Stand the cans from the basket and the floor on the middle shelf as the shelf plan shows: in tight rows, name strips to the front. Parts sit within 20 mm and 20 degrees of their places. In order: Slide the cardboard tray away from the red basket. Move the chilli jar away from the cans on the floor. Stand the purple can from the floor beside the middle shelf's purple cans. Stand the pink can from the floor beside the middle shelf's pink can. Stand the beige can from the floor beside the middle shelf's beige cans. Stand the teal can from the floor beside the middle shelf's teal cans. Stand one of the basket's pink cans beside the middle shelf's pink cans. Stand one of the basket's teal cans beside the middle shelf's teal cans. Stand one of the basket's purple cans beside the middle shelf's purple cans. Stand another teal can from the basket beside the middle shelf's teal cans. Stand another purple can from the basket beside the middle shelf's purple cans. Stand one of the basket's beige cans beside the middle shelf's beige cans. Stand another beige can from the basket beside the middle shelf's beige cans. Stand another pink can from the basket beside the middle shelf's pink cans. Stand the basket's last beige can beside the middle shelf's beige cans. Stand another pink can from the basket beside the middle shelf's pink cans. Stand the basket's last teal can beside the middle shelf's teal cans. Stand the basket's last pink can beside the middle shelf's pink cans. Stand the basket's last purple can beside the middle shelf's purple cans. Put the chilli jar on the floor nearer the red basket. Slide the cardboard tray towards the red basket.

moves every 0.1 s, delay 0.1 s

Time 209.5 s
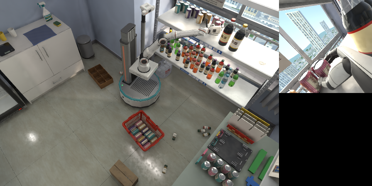C553 R725790709541526587591491460058t521525677i534604678m509606678r486561580l469560573e569810670

R499505500
R499503500
hold
hold
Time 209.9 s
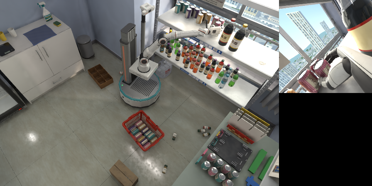C553 R726792709541526587591491460058t522525677i534604678m509606678r486561580l469560573e569809670

hold
Rt501516498i499492499m500492498
Rt499500500i500499500m500499500
Rt500499500i500501500m500501500
Rt500499500i500502500m500502500
Rt501499500i500502500m500502500
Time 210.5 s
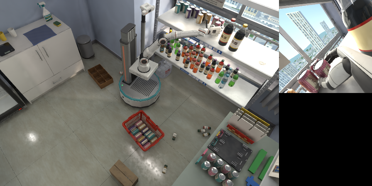C553 R726792709541526587591491460063t521523677i534606678m509607678r486561580l469560573e569809670

R498498498t500498500i500502500m500502500
R496497493t500494500i500507500m500507500r500497504l501497503
R493497487t500496500i500508500m500506500r500496505l500498504
R489498482i500507500m500504500r500499507l501497508
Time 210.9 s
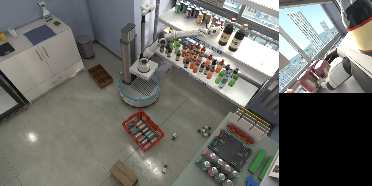C553 R725791707542526587591491459072t521519677i534612678m509613678r486559582l469558574e568809669

R486497478i500502500r500499505l500500505
R480494472i500499500l501499503
R473490467r500500503l500500502
R467486465r500500503l501500502
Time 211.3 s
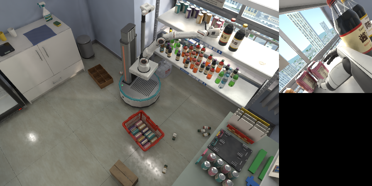C553 R718790697542526587591491459076t522518677i534615678m509615678r486557588l469556580e560804667

R465484465i500499500l501500502
R464483465r500500503l501500502
R464483465r500500503l500500502
R465482466l500499502
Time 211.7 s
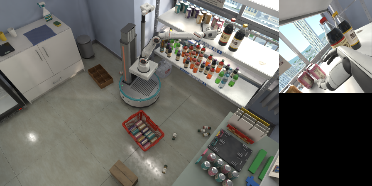C553 R703784681542526587591490459075t522518677i534614678m509615678r486558592l470556583e548799665

R464482465
R464485464
R463488464500499500500
R465492466
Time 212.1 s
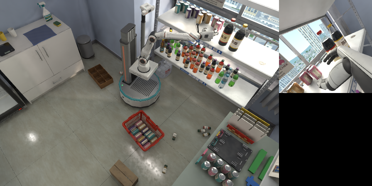C553 R688777666543526587590490459075t522518677i534614678m509615678r486558593l470555585e539797664

R468494469
R477497477
R484498484
R492498493
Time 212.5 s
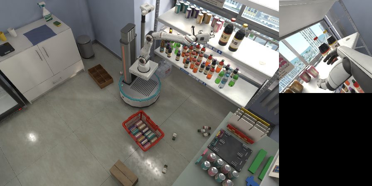C553 R676775654542525587590490459075t522518677i534614678m509615678r486558593l470555585e535796663

R497499498
hold
hold
hold
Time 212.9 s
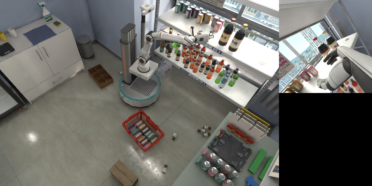C553 R675775653542526587591491459075t522518677i534614678m509615678r486558593l470555585e535796663

B504502495
B510505487
B518508477
B525511467
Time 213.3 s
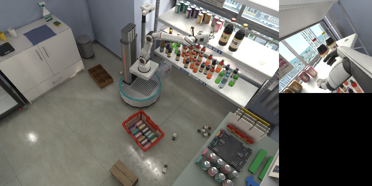C553 R677775648544526586590491457075t522518677i534614678m509615678r486558593l470555585e539796661

B531513458
B537515450
B543518443
B549520436
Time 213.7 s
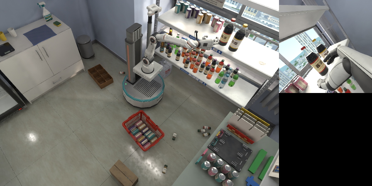C553 R686775622555526579583491445075t522518677i534614678m509615678r486558593l470555585e552796654

B553521431
B555521427
B559523422
B559523422
